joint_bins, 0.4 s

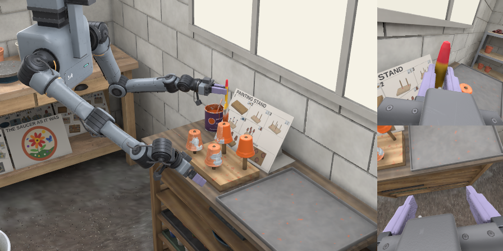R joints 57 1 48 46 -43 -88 -44, 734 -298 1177, 38 52 -76, 80 -59 0, 94. L joints 3 18 8 100 -11 -12 20, 650 377 1221, 100 -3 -2, -3 -100 0, 20. Torso joints 725. Base. Camera 1303 -1848 2300, -31 82 -48, 94 35 -1

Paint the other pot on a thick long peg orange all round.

128 128 128 128 128 128 128 255 114 132 138 128 124 142 134 0 128 128 128 128
